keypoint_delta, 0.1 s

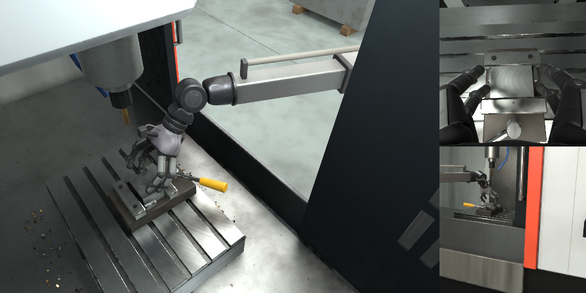R -190 664 549, -50 77 -40, -62 0 79, 83, tips 18 -51 147, 18 49 147, -18 48 147, -18 -47 147. Camera 765, 0 71 70, 100 -1 0

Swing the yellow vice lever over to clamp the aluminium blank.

R535492499463485509493484495t500506500i500489500m500488500r500511500
